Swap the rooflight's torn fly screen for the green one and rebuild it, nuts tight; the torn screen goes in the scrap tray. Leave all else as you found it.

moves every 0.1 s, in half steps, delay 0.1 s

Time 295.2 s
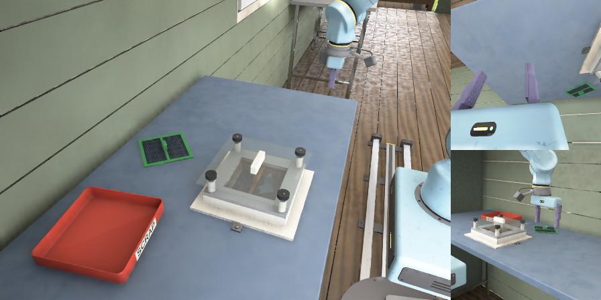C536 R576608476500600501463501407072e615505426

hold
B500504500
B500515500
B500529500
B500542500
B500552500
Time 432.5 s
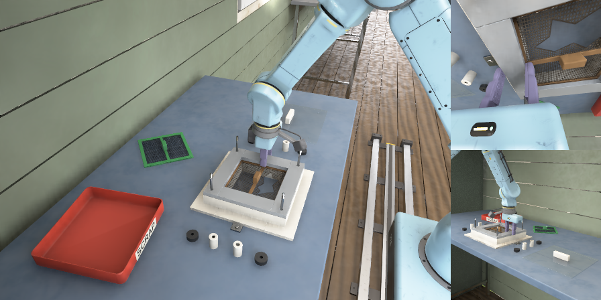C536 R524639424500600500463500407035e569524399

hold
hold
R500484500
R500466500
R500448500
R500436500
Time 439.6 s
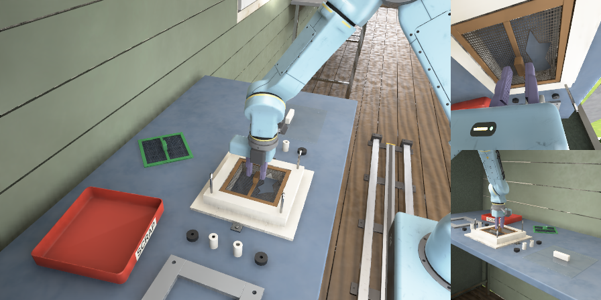C536 R521638408500600500593500462024e572524402

hold
hold
R500500500
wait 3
R497500502
R495500503500500500477
R495500503
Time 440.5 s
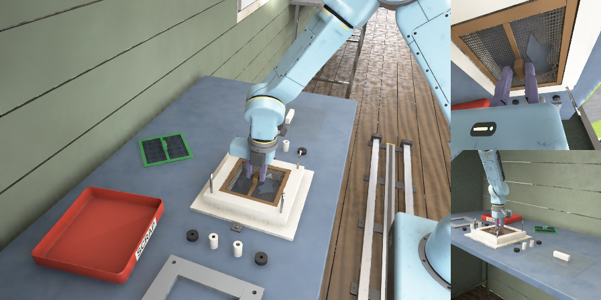C536 R520639408500600500593500462024e572524403

hold
hold
hold
hold
hold
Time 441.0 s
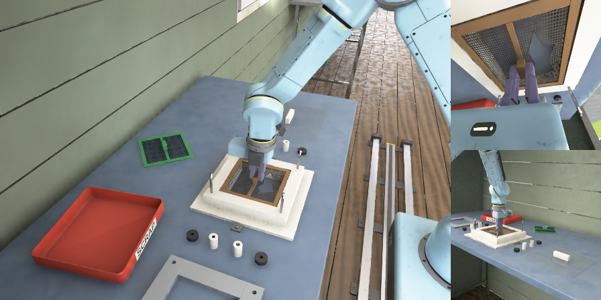C536 R520639408500600500593500462011e571524403

hold
R500470500
R499438498
R501414497
R496408498
R475418489500498500500
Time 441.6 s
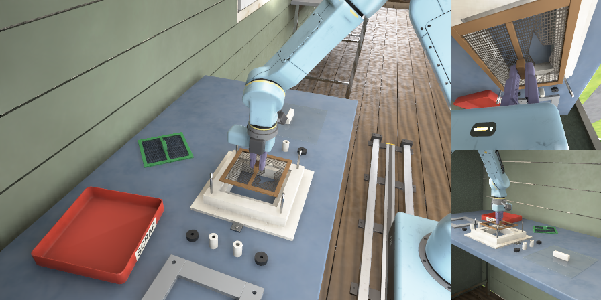C536 R520627408500600500593500462011e577519399

R448440477500496500500
R412470463499494498500
R393492453499494498500
R384504449500494500500
R384502449501494502500
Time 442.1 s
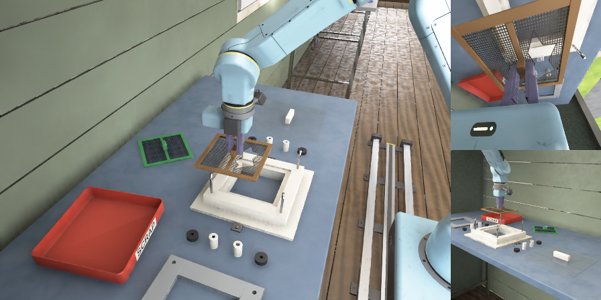C536 R503614400501600500594499466011e571519394

R382502450501494502500
R381504448500494500500
R383508447500494500500
R384514449501494502500
R390528452499494503500
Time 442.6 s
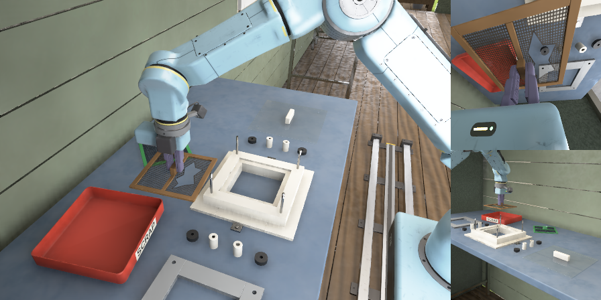C536 R471615386501600500596499471011e547535387

R399538456498494501500
R413544464500496500500
R428548470
R438546476501496502500
R447540480
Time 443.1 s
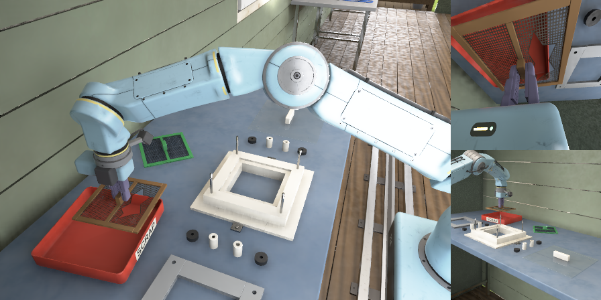C536 R445625374501600500597499475011e525560375

R458534483
R475520489
hold
R499498503
hold
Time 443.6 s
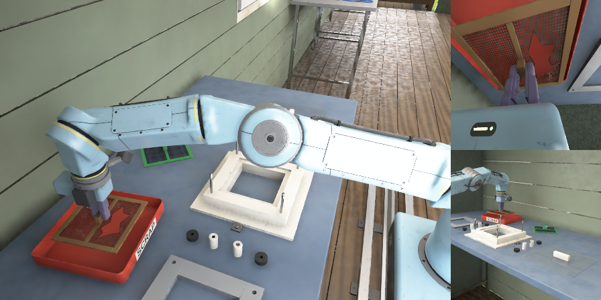C536 R436632370500600500597500477011e518578365

hold
hold
R499518503
R497536506
R496552509
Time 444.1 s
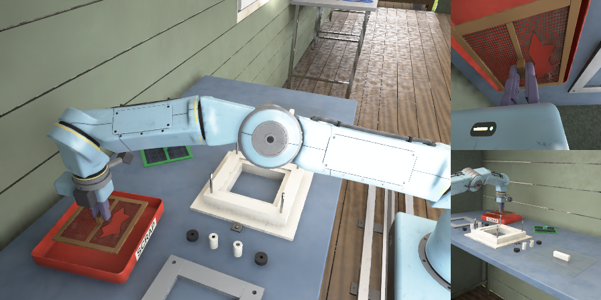C536 R436635370500600500597500477011e518579366

R497554511500498500500
R499542507
R499524503
R500508500
hold
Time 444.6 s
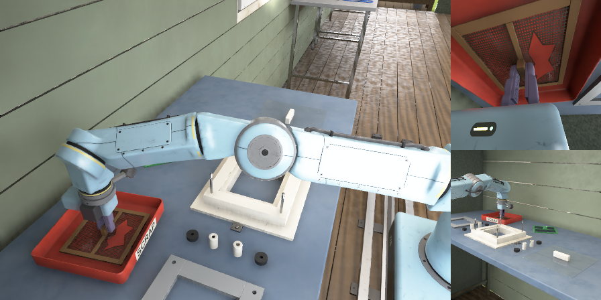C536 R436645372500600500597500477011e517585366

hold
R500502500500500500511
hold
hold
hold
hold
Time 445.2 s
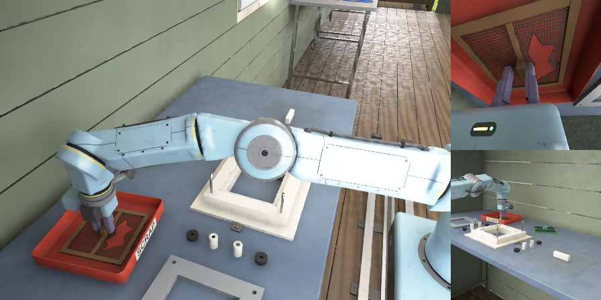C536 R436645372500600501597500478022e517586366

hold
R503484498
R508464498
R508440507
R509430520501496502500
R514452554505488502500
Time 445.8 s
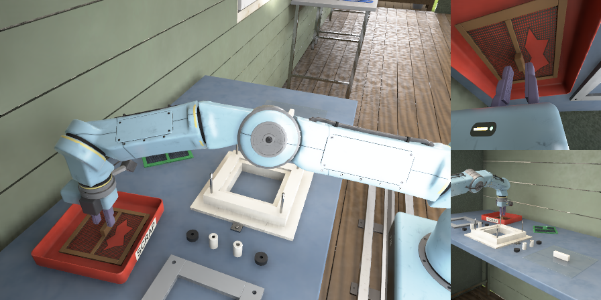C536 R437638372500600501597500478022e518579368

R523482588508482502500
R525504612511480503500e527474568
R528504618514478504500e531478570
R530506621515476503500
R529506619514476501500
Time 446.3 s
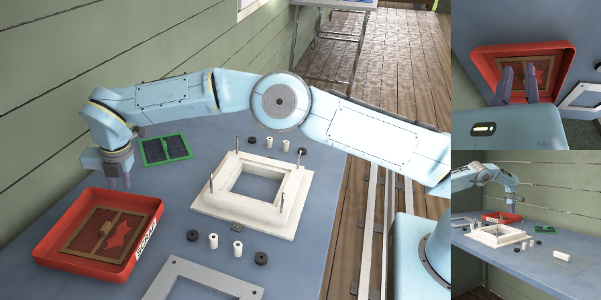C536 R442632396496600509600504494022e524570382

R528504622514476501500
R528506622514476501500
R530508621514476501500
R530506621516478500500
R527504616515478498500
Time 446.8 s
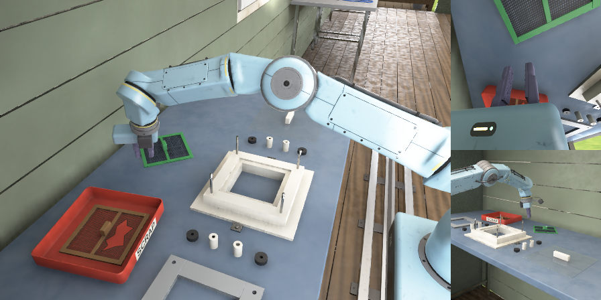C536 R450634429492597521598504517022e531569396

R525506608512480498500
R520506583511484499500
R513502555509490500500
R505500525
hold
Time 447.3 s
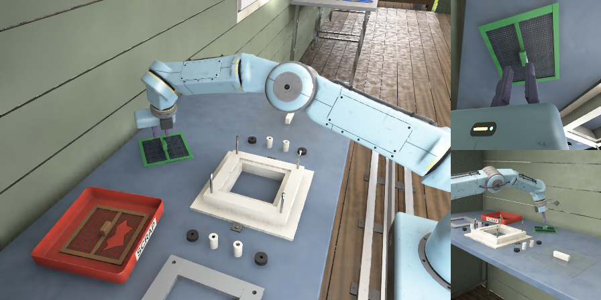C536 R455635454489595530594500533022e534576405

R500500500500498500500
hold
R500500500500500500500
hold
hold
R499514498
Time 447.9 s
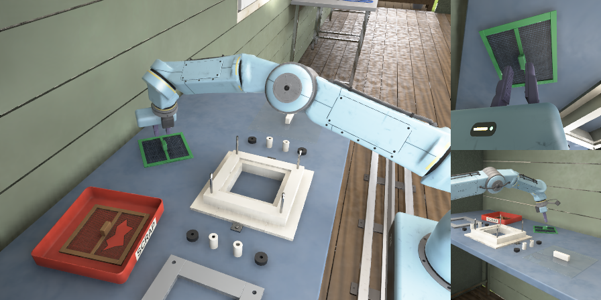C536 R455635455489595531594500534022e534576405

R501528497
R501540497
R500542500
R495536498
R492520498
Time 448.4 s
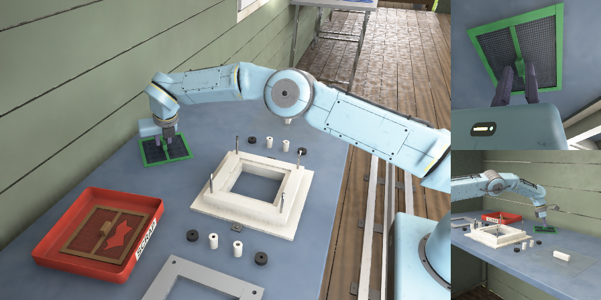C536 R455644455489595531594500534022e534579406

R496508498
hold
R500500500
R498500501500500500478
hold
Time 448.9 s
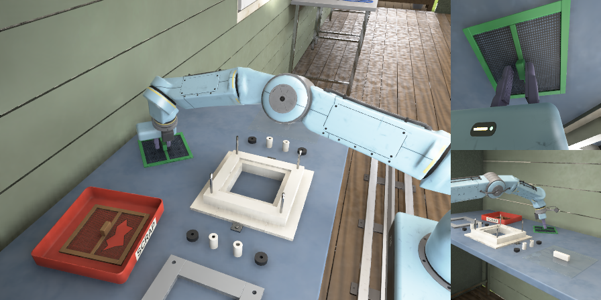C536 R454646455489595531594500534022e533582405

R500500500
hold
hold
hold
hold
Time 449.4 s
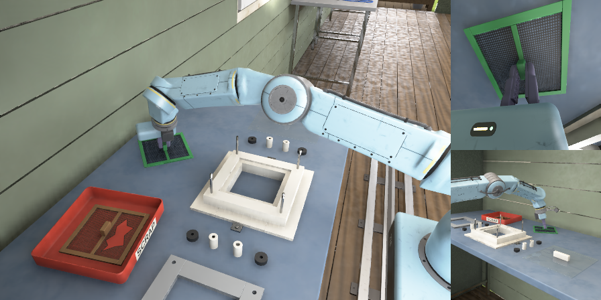C536 R454646455489595531594500534011e533582405

hold
R500480500
R502456499
R511428491500504500500
R525418483500508500500e529414507
R540422473500514500500
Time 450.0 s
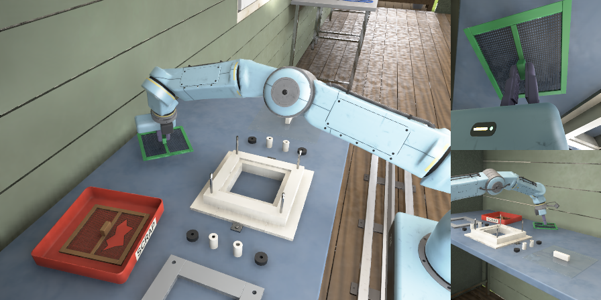C536 R455637454489595531594500533011e534576405

R553438463500516500500
R561446454499520498500
R574448449499524498500
R584454441499526498500
R593464433500530500500
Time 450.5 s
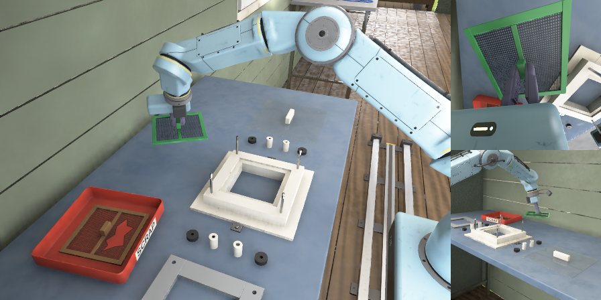C536 R470620444494595532599500517011e547547403

R601476427498534501500
R602490424497534499500e559424462
R604496425499534498500e556434461
R604498425499534498500
R603500426499534498500
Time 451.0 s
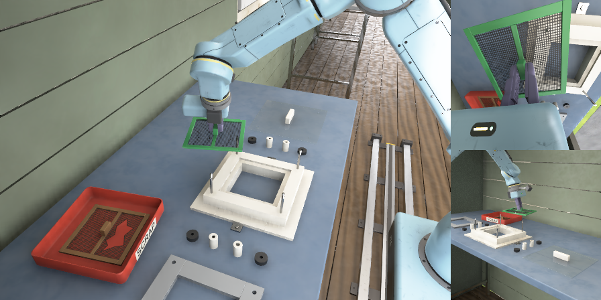C536 R497614425503595532599501487011e564523393

R594510431501532497500
R579526441501526497500
R545554465500516500500
R518578487
R501582497
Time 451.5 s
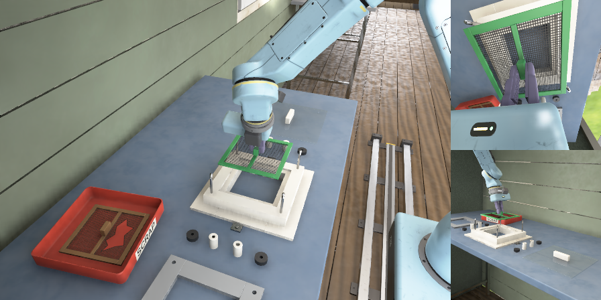C536 R520620409512595530593501463011e571514384

R499568498
R499546498500500500500
R500526500
hold
hold
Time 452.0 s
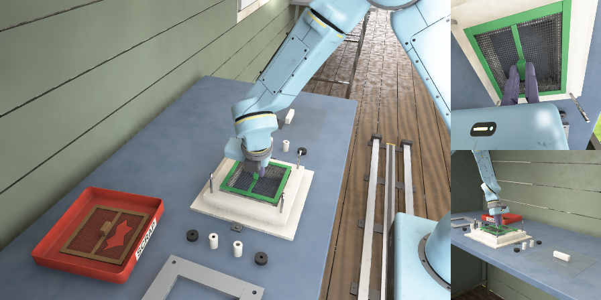C536 R520635409512595530593500462011e562521388

hold
R500500500
R500504500
R500508500
R498510501
R500510500
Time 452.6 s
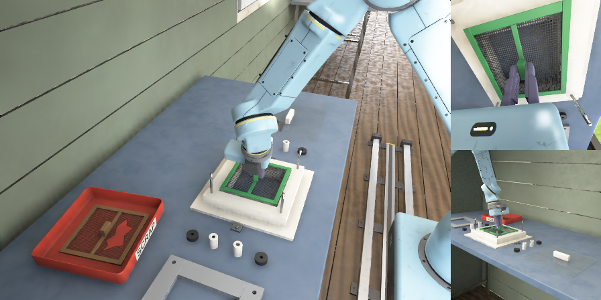C536 R520637409512595530593500462011e562522388

R500510500
R500508500
hold
R500500500500500500500
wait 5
R500500500502500499511
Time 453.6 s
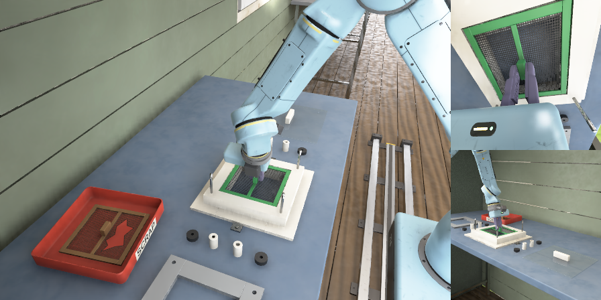C536 R520638409512595530593500462011e561523388

hold
hold
R501500502
hold
hold
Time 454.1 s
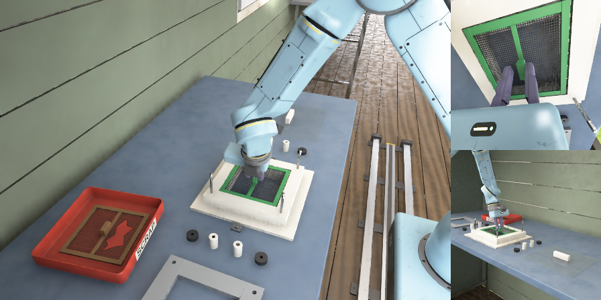C536 R520638409512595530593500462022e560523388

R500498500
R503488498
R507472496
R507452496
R502438499
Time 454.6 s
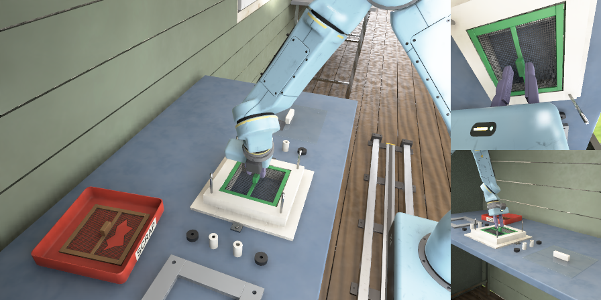C536 R521634408512595530593500462022e562521387

R500430500
R498430497498502501503
R491434475498514505500
R477444451497530511506
R464468420495550516500
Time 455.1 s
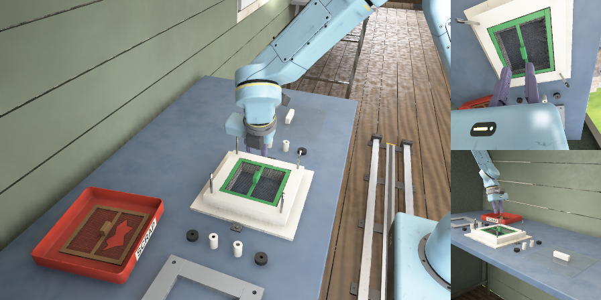C536 R520616405511595529590503456027e572513381

R453492398496564521504
R446500385494572522500
R448502385491574521504
R450502388490572519500
R447502387491572517504
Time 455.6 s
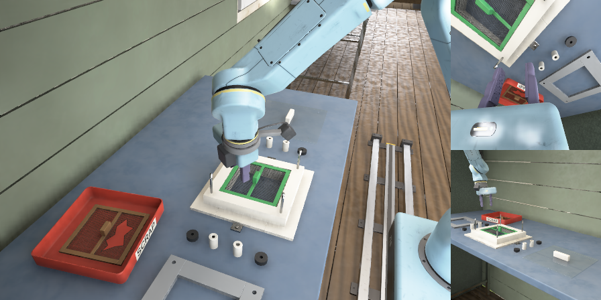C536 R507614376507598517545512412037e568512371

R447502387490574515500
R450508388489574513504
R454528395490568510500e454526468
R455552404489562509500e444536470
R468580435491544505500
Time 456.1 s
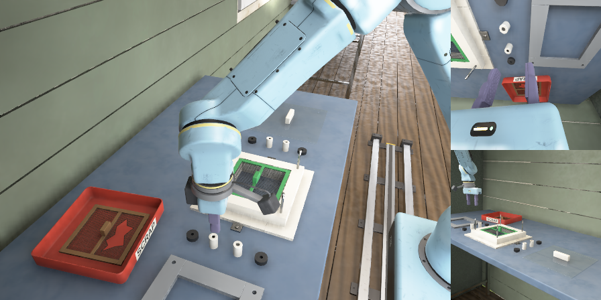C536 R494618346502600504480504402045e558516360

R483594462495526503500
R494580485497512502500
R498554497498504501500
R500526500
hold
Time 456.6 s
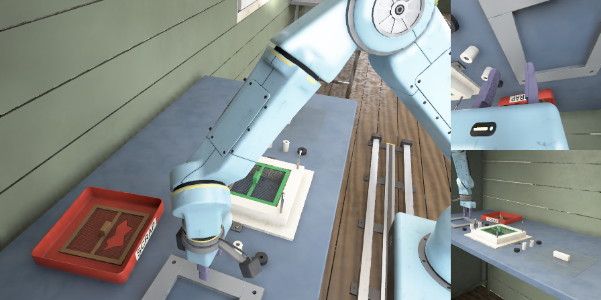C536 R491637338500600500462500407045e545526355

hold
R501500502
hold
hold
R500514500
R500528500
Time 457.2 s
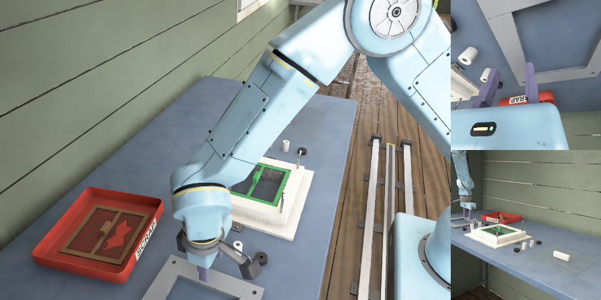C536 R491638338500600500463500407045e544527355

R500540500
R500540500
R502532503
R504522507
hold
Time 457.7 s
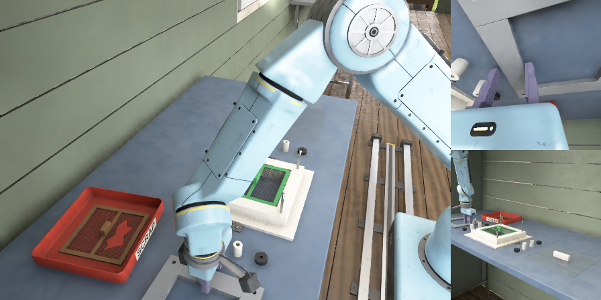C536 R491647339500600500463500407045e539532355

hold
R500500500
R500500500500500500460
R500500500500500500460
R500500500500500500460
R500500500500500500490
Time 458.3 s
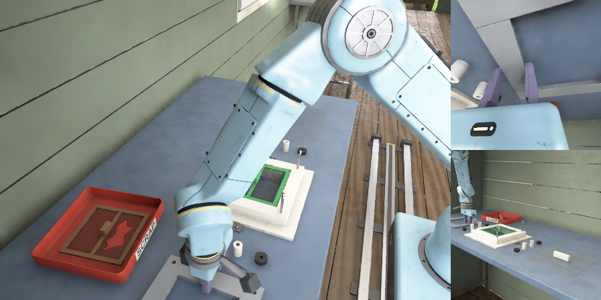C536 R491648339500600500463500407036e539532355

R500500500500500500490
R500500500500500500490
hold
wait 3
R500478500
R500450500
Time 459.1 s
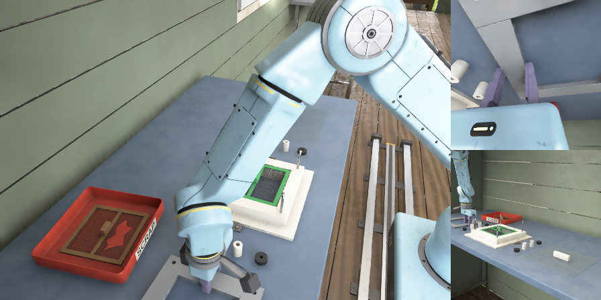C536 R491648339500600500463500407035e539532355

R501412502
R502386508
R512380530
R523394553
R535428586
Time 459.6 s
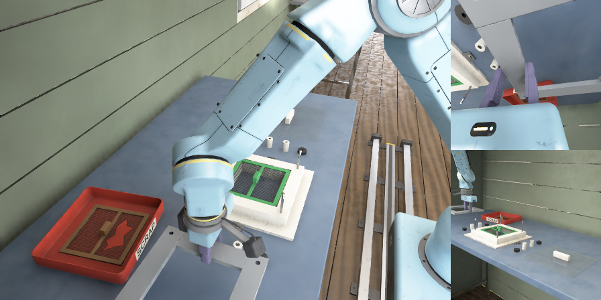C536 R492624342500600500463500407035e552520357

R543460609
R550484621e549480555
R550496621
R550500624
R550500624
